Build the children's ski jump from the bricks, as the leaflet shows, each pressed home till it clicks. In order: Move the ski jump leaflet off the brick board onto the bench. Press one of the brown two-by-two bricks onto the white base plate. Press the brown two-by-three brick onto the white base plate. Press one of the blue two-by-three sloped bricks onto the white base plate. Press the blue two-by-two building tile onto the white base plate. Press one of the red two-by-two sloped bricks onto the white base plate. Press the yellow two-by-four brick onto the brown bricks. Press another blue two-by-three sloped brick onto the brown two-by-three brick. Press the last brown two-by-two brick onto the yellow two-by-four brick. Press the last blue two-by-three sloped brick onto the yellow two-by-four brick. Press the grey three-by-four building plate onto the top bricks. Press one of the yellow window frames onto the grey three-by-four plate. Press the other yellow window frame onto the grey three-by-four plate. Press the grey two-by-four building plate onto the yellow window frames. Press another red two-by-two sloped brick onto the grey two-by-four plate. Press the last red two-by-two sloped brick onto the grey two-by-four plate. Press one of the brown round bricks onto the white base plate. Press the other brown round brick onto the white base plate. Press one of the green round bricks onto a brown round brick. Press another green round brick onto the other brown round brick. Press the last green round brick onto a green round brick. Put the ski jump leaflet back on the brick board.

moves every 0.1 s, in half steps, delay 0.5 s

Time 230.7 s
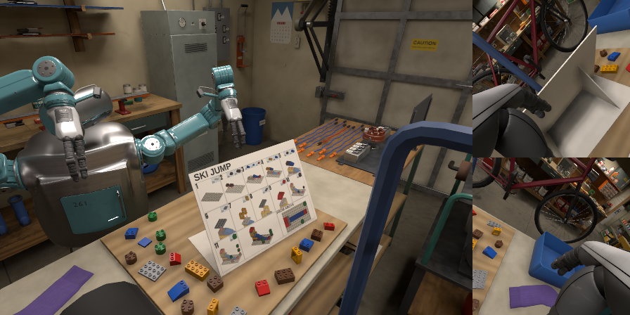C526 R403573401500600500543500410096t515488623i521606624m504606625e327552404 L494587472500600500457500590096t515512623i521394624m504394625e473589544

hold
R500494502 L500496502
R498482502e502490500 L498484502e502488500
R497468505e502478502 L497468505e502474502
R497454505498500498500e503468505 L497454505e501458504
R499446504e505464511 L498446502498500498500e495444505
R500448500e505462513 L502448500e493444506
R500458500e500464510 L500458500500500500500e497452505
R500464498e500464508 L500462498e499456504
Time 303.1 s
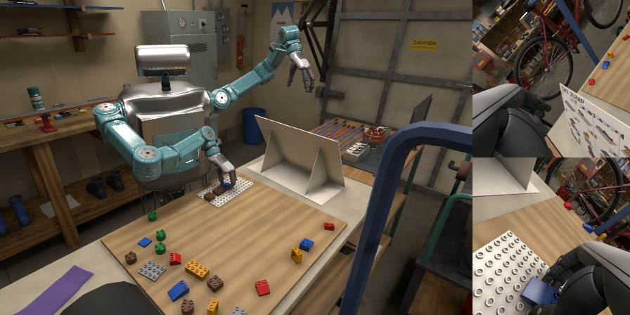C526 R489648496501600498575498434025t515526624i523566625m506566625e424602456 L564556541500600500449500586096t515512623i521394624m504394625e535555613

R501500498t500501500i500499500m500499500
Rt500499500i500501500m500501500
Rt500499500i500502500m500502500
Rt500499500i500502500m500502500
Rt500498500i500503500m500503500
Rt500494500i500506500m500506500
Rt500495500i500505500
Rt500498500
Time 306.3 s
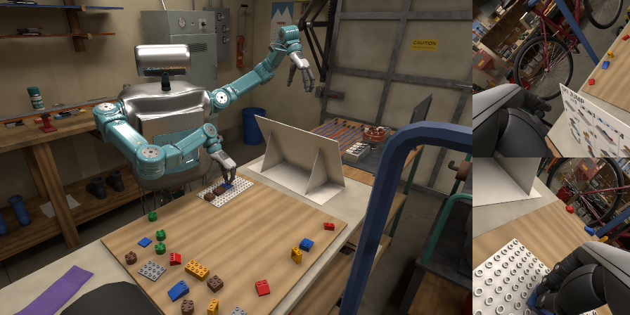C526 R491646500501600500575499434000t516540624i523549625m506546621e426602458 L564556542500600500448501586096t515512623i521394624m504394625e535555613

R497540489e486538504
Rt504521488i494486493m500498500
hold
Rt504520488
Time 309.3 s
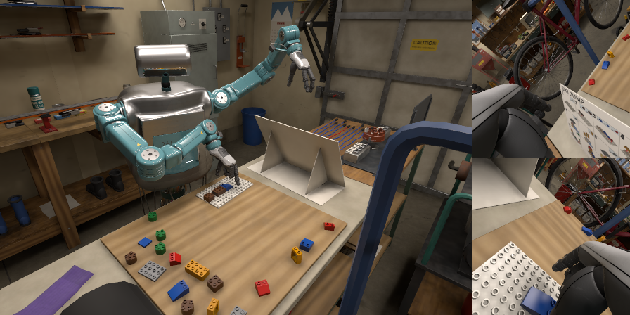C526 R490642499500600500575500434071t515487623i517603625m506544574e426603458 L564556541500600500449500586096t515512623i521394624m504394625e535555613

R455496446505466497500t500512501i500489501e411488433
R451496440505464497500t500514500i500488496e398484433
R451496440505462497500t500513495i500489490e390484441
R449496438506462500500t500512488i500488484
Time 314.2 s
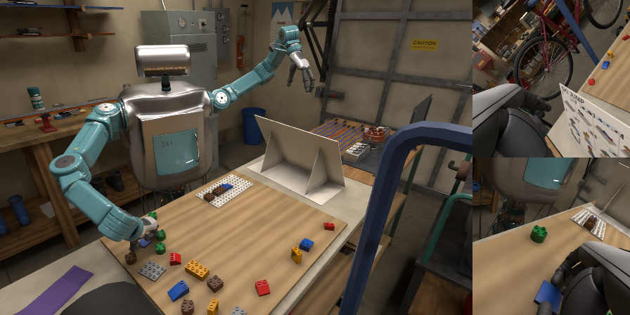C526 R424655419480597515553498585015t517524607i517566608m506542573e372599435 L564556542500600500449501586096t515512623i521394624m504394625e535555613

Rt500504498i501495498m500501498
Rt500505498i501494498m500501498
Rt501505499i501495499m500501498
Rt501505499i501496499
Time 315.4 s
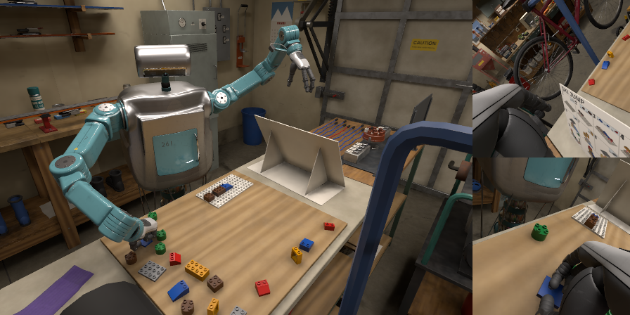C526 R424655419479597514553499585002t518532605i519555604m506544567e373599435 L564556541500600500449500586096t515512623i521394624m504394625e535555613

Rt500506498i501494498m500501499
R501502502t499497503i499503503m500500501
R503506505499500502500t499502503i499500503m500499509
R503508505
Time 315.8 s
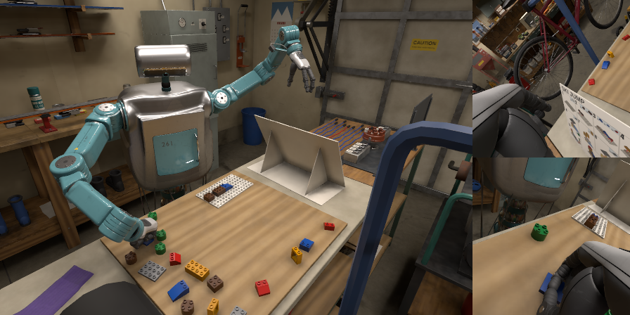C526 R424655419479597514553499585000t519539603i520551604m506544565e373599435 L564556541500600500449500586096t515512623i521394624m504394625e535555613

hold
Rt500503501
hold
Rt499500500i500499500
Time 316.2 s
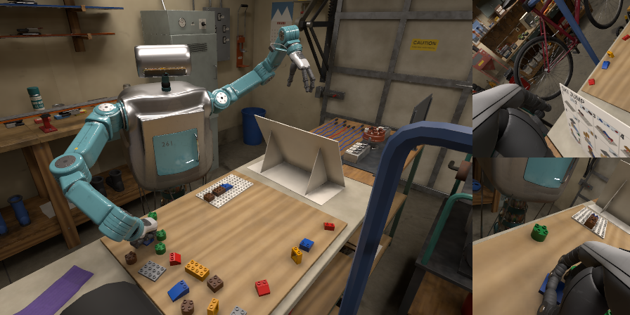C526 R424655419479597514553500585000t518539605i520551606m506544567e373598435 L564556541500600500449500586096t515512623i521394624m504394625e535555613

Rt500505497i501494496m500500498
Rt501510494i502490493m500500497
Rt501512493i502489492m500500497
Rt501512494i502489494m500500497
Rm500500497
Rm500500497
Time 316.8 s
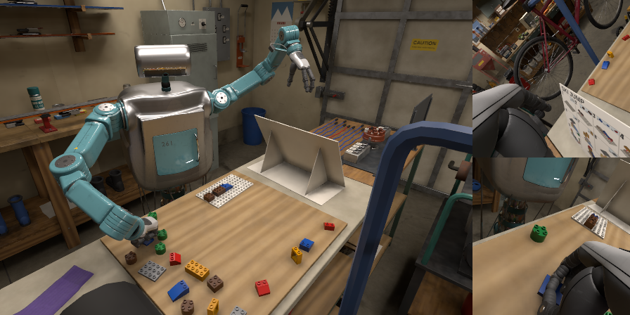C526 R424655419479597514553500585000t518539606i520551607m506543573e373598435 L564556542500600500449501586096t515512623i521394624m504394625e535555613

Rm500500497
R501500498500500500500m500500497
Rm500500497
R500502500t501513493i502490493m500500497
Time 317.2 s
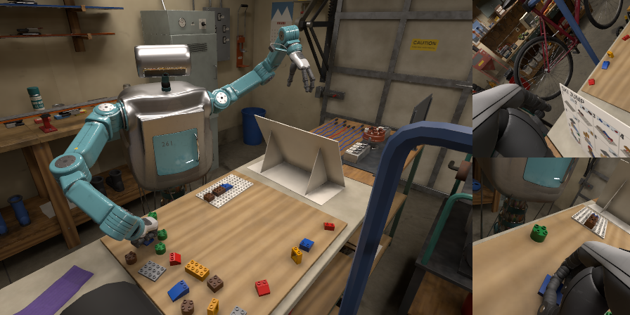C526 R424655419478597514553500585000t518540605i520550606m506543569e373598435 L564556542500600500449501586096t515512623i521394624m504394625e535555613

Rm500501498
Rt501512493i502491493m500501498
R500500500i502491493m500501499
Rt501511492m500501499
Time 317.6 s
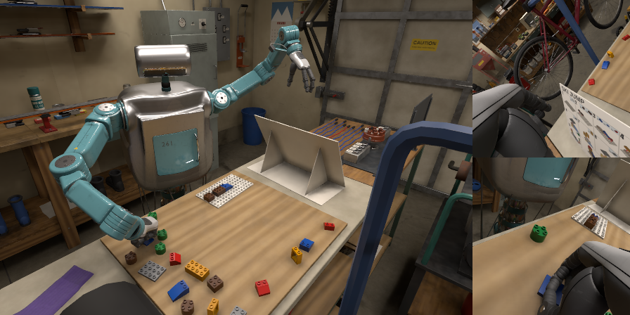C526 R424655419479597513553500585000t518540606i520549607m506543566e373598435 L564556541500600500449500586096t515512623i521394624m504394625e535555613

Ri502492493
Rt502510492
Rt501508494i502494495
Rt500497498i500505499m500500502
Rt498484502i498521502m500499507
Rt497476502i497527502
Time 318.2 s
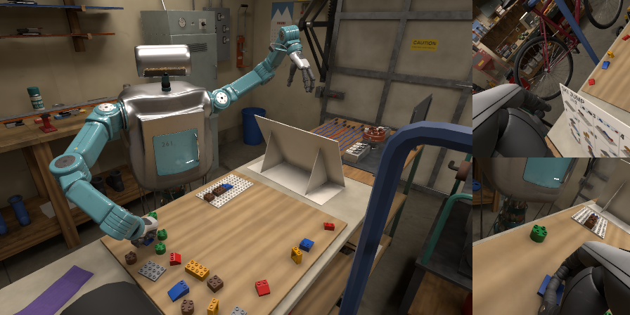C526 R424654419478597514553500585000t518540605i520550606m506545563e372598435 L564556541500600500449500586096t515512623i521394624m504394625e535555613

Rt499481503i498522502m500500506
Rt500488501i499511500m500500506
Rt500496499i499504500
Rt500499499
Ri499499500
Rt500501500
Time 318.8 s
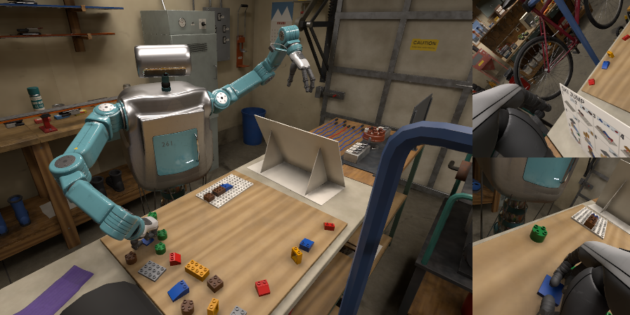C526 R424654419478597514553500585020t516523607i517571607m506544569e372598435 L564556541500600500449500586096t515512623i521394624m504394625e535555613

R500500500i500498501m500499501
R500496500i500498501
R499486502
R499470502t500501500i500499500
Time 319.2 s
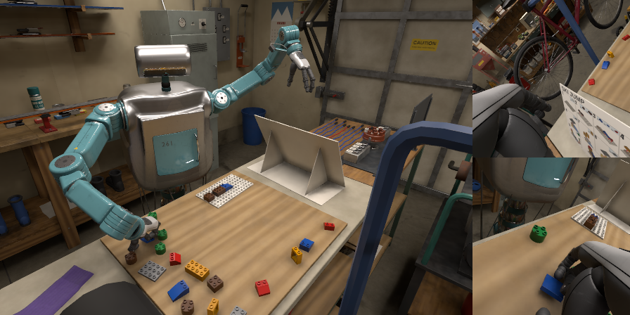C526 R424654419479597514553500585029t516517607i516578607m506544574e372598435 L564556541500600500449500586096t515512623i521394624m504394625e535555613

R500458500m500500499
R502454501
R500460500
R500478500
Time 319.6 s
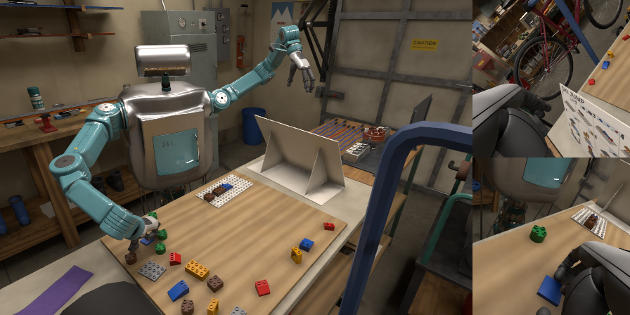C526 R424653419478597514553500585027t516517607i516576608m506543575e372598435 L564556541500600500449500586096t515512623i521394624m504394625e535555613

hold
hold
R503518505
R505538510
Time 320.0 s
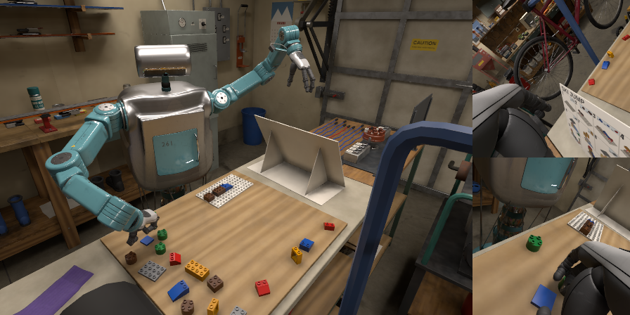C526 R424645419479597513553500585026t516518607i516575608m506543574e371594434 L564556541500600500449500586096t515512623i521394624m504394625e535555613

R505548512
R504546507500502500500
R503538505
R501528502
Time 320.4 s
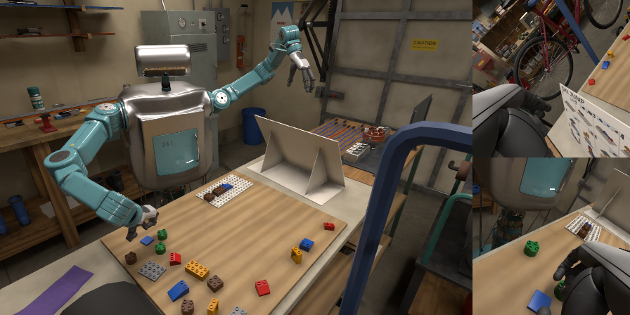C526 R424644419479597514553500585026t516518607i516575608m506543574e371595434 L564556541500600500449500586096t515512623i521394624m504394625e535555613

R500522500t501503500i501497500
Rt501505500i501495500m500501501
Ri501495500
Ri500495500
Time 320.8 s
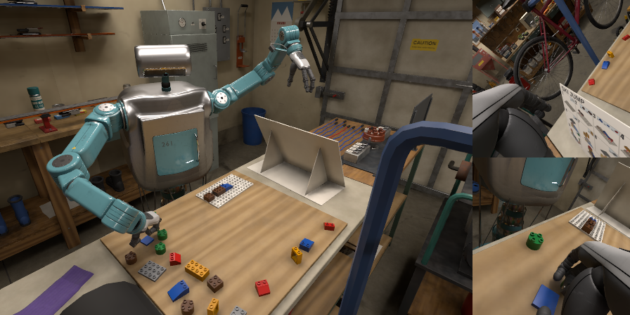C526 R425653421478597514554500584026t516518607i516575608m506543574e371599435 L564556541500600500449500586096t515512623i521394624m504394625e535555613

Ri500495500
R498520501498500508500t500501500i500495500
Rt500503500i501495500
Rt501504500i501495500
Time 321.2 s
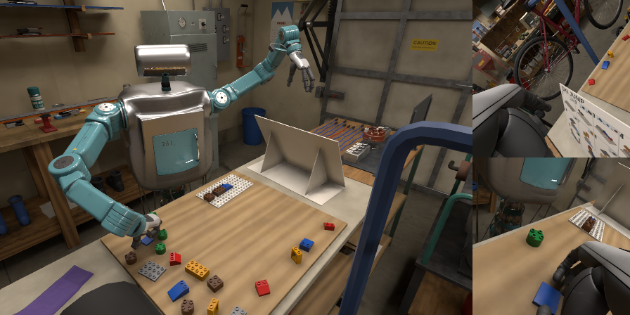C526 R426654421481597515554498584021t517521607i517572608m506542573e371599435 L564556542500600499449501586096t515512623i521394624m504394625e535555613

Rt501504500i501495500
Rt500504500i500495500
Rt500504500i500495500
Rt500504500i500494500
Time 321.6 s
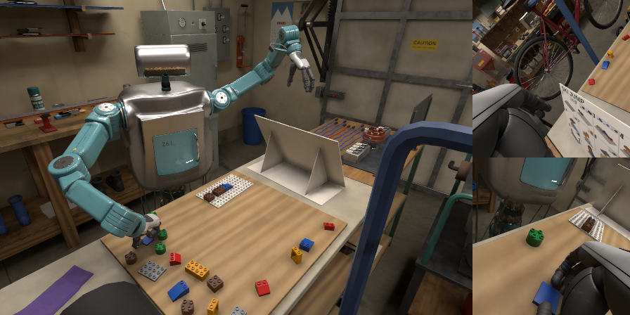C526 R426654421481597515554497584015t517524607i517565608m506543574e371599435 L564556542500600499449501586096t515512623i521394624m504394625e535555613

Rt500504500i501494500
Rt500504499i501494499
Rt500504499i501495499
Rt500504500
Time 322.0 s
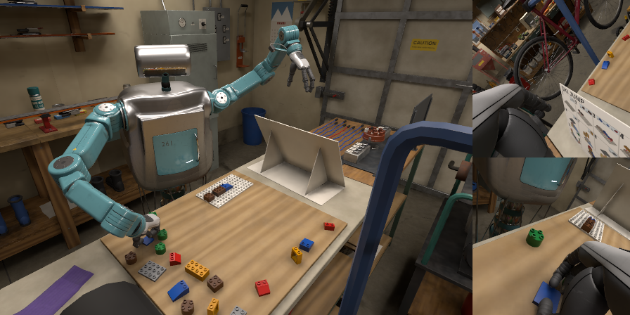C526 R426654421481597515554497584008t517529607i518560608m506543574e371600435 L564556542500600499449501586096t515512623i521394624m504394625e535555613

Rt500503500
Rt500504500
Rt500504500
Rt500505500
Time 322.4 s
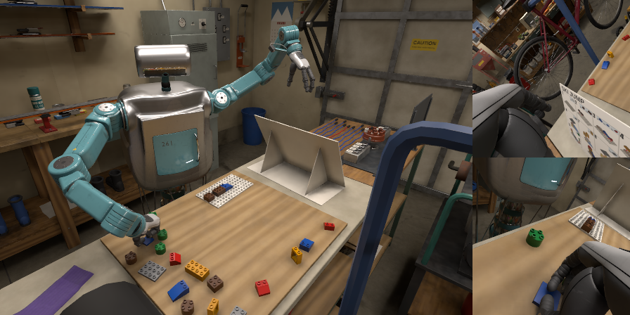C526 R426654422481597515554497584000t517534606i519553608m506543574e371600435 L564556542500600499449501586096t515512623i521394624m504394625e535555613

Rt500505500
Rt500501499i500498499m500501500
Rt500501498i500497498m500501498
Rt501501498m500500497
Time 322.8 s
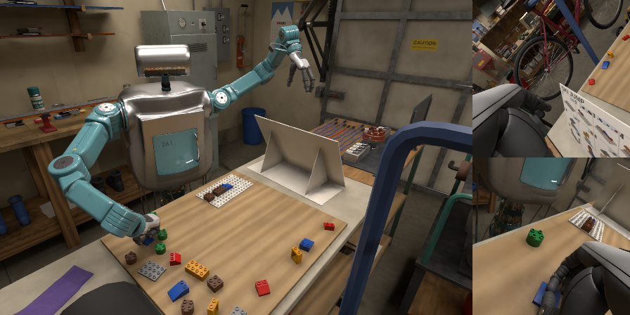C526 R426654422481597515554497584000t517538607i519551608m506543574e371600435 L564556542500600499449501586096t515512623i521394624m504394625e535555613

hold
Rm500500497
hold
Rm500502499
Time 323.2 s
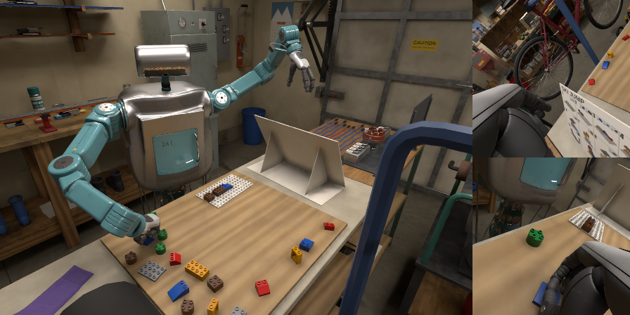C526 R426654422481597515554497584000t517540607i519551608m506543573e371600435 L564556542500600499449501586096t515512623i521394624m504394625e535555613

Rt500504499i501496499
Rt501509496i502492496
Rt502513493i503488493m500501499
Rm501501498
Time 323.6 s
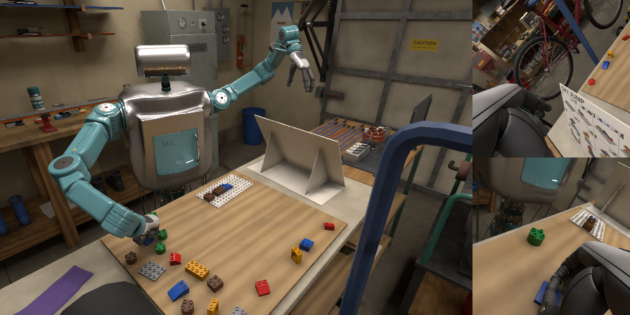C526 R425655421480597515554498584000t518540605i519551607m506542569e371600435 L564556541500600500449500586096t515512623i521394624m504394625e535555613

Rm501501497
Ri502490493
R501500498500500500500m500501498
hold
hold
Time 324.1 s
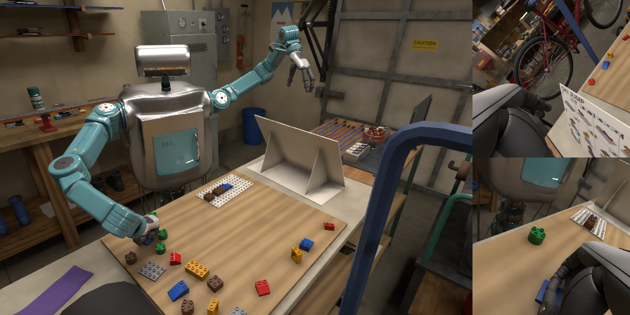C526 R425655421479597514554499584000t518540606i520550607m506544567e371600435 L564556542500600500449501586096t515512623i521394624m504394625e535555613

hold
Rt501512493
Rt501506496i501497496m500500501
Rt499493500i499512500m500499505
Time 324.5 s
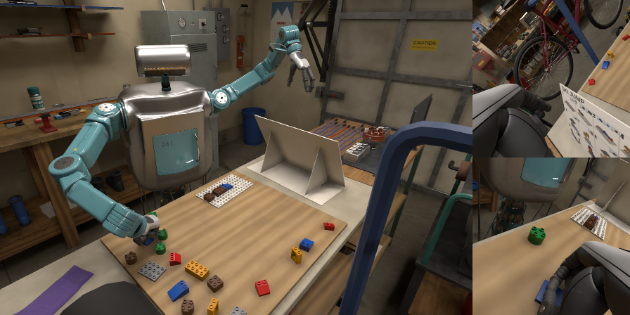C526 R425655421479597514554500584000t518540606i520550607m507545564e371600435 L564556541500600500449500586096t515512623i521394624m504394625e535555613

Rt497480501i498525501m500498508
Rt498478502m500499506
Rt498484502i497516501m500500507
Rt499489501
Rt500496500m500500503
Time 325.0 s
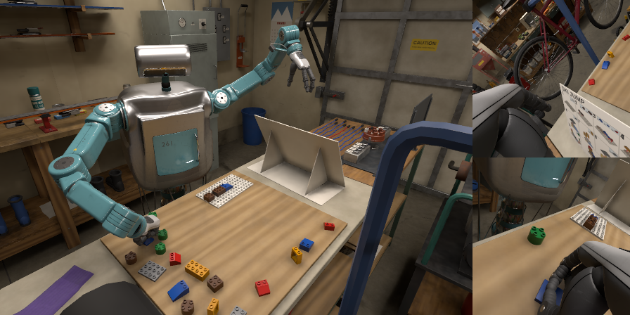C526 R425655421479597514554500584000t518540605i520552606m507545565e371600435 L564556541500600500449500586096t515512623i521394624m504394625e535555613

Rt501499499m499501502
hold
Rt500502500i500499500
R501498502
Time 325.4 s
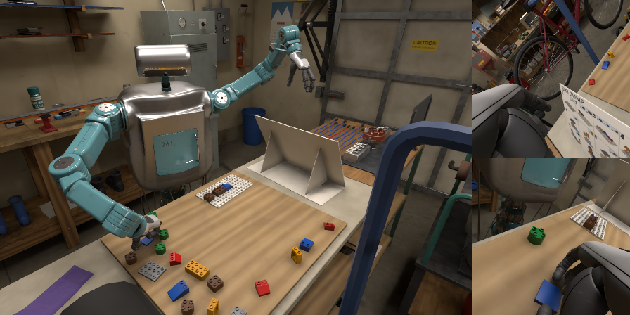C526 R425654421479597514554500584026t515518607i517576608m507543573e371600435 L564556541500600500449500586096t515512623i521394624m504394625e535555613

R501492502499500502500t500501500
R500476500
R500462500m501500499
R500454500
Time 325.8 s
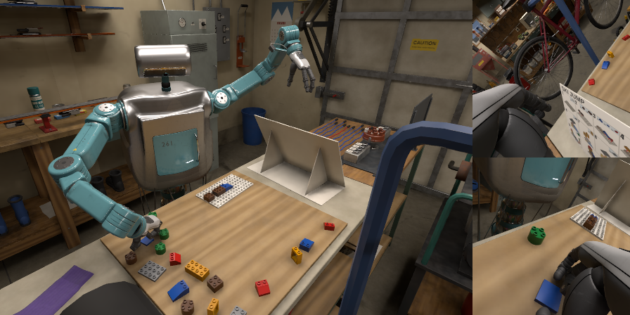C526 R425655421479597514554500584028t516517607i516576608m506544575e371600435 L564556541500600500449500586096t515512623i521394624m504394625e535555613

R500454500
R500470500
R500488500
hold
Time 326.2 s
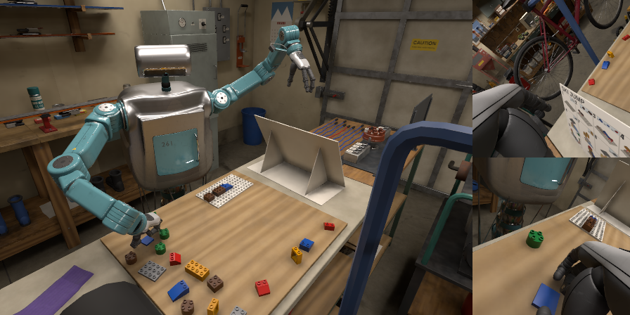C526 R425650421478597514554500584027t516518607i516576608m506544575e371598435 L564556541500600500449500586096t515512623i521394624m504394625e535555613

hold
R500520500500498500500
R498540499500496500500
R498548499
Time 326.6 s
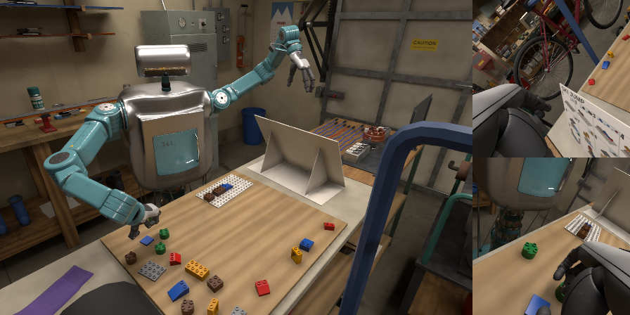C526 R426643422478597513554500584027t516518607i516576608m507544574e370595434 L564556541500600500449500586096t515512623i521394624m504394625e535555613

R500546500500498500500
R499538502
R500528500
R500514500
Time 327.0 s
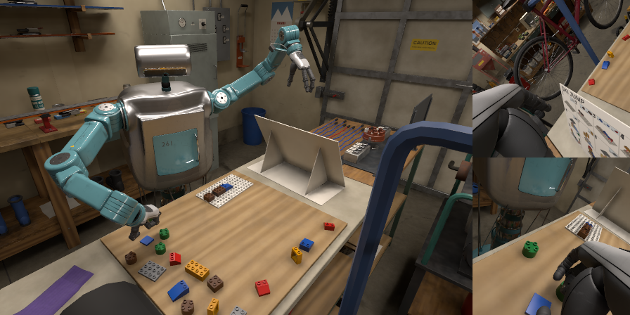C526 R425647421478597513553500585027t516518607i516576608m507544574e371597435 L564556541500600500449500586096t515512623i521394624m504394625e535555613

hold
hold
Rt500503500i500497500
Rt500505500i500495500
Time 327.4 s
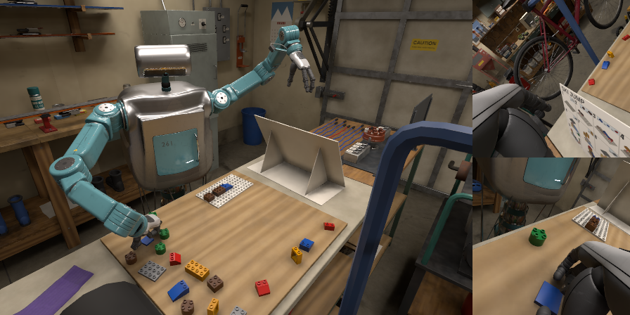C526 R425655422478597513552500586026t516518607i516576608m506544574e372601435 L564556541500600500449500586096t515512623i521394624m504394625e535555613

hold
Ri500495500
Ri500495500
Ri500495500
Rt500496500i501495500
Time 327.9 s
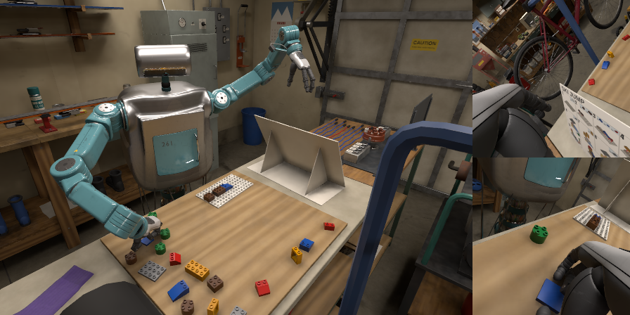C526 R425656422478597513552500585025t516519607i516574608m507544574e372601436 L564556541500600500449500586096t515512623i521394624m504394625e535555613

Rt500501499i500498499
Rt501507498i501495497m500500498
Rt501509498i501495497m500500497
Rt501506499i501496499m500500497
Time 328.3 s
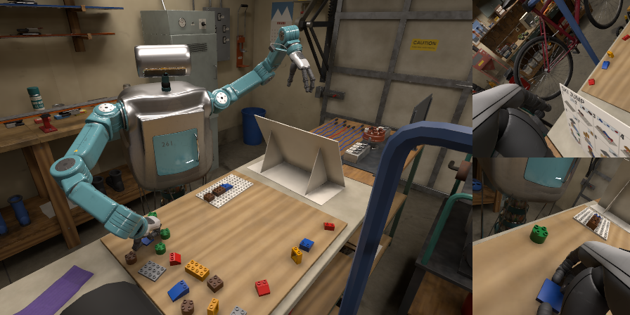C526 R425656422478597513552500585018t517523607i517568608m507544574e372601436 L564556541500600500449500586096t515512623i521394624m504394625e535555613

Ri501495498m500500497
R500502500t500505498m500500497
Rt500506498i501493497m500500497
Rt500507497i501491496m500500497
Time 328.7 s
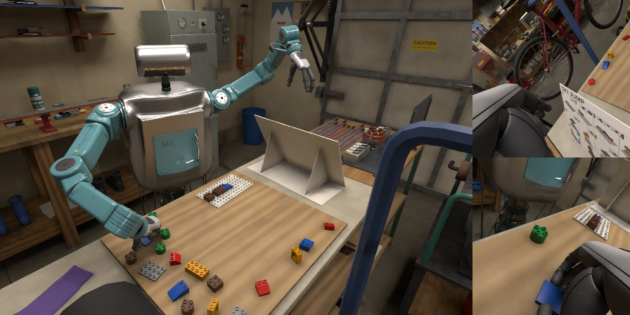C526 R425656422478597513552500585016t517524606i517566607m507544572e372601436 L564556541500600500449500586096t515512623i521394624m504394625e535555613

Rt500508497i502490496m500500497
Rt500509496i502489495m500500497
Rt500511495i502488494m500500497
R501488504500498500500m500500497
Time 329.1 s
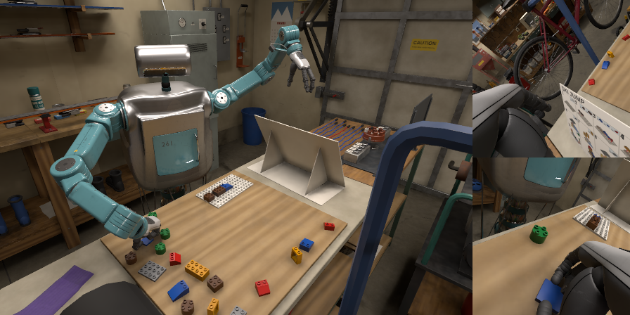C526 R425656421478597513552500585016t517525607i518567608m507544569e372601435 L564556541500600500449500586096t515512623i521394624m504394625e535555613

R501462513499494498500m500501498e487478494
R502446530496486493500
R504448553495478488500
R505458568494472484500
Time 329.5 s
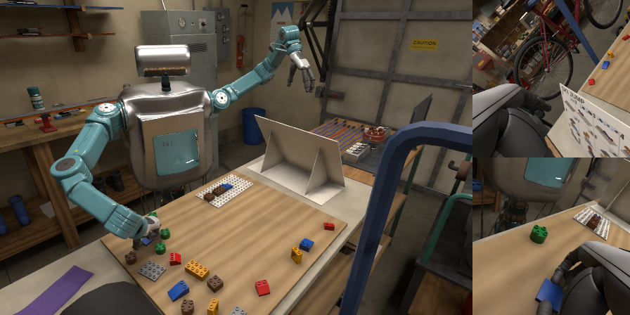C526 R425656421478597513552500585016t518525607i518567608m507544565e372601435 L564556541500600500449500586096t515512623i521394624m504394625e535555613

R506466573495468482500
R506474573495468482500
R505478570497470482500
R503482561498474485500
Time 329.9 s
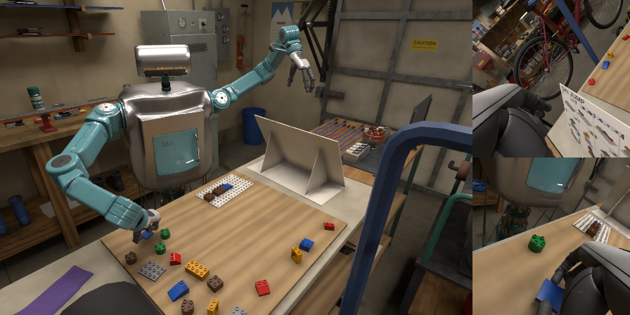C526 R426648426481598510546500589016t518525607i517567608m507545563e367597435 L564556541500600500449500586096t515512623i521394624m504394625e535555613

R503486549499478487500
R503490532500484492500e496494499
R502496515
hold
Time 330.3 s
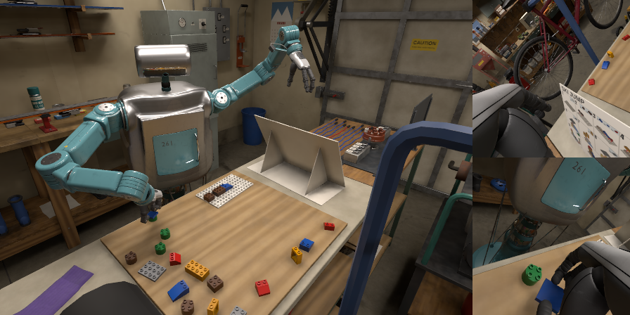C526 R428641443494600501522500598016t518525607i517567608m507545563e362597436 L564556541500600500449500586096t515512623i521394624m504394625e535555613

hold
B500500501
B501502507
B503506520
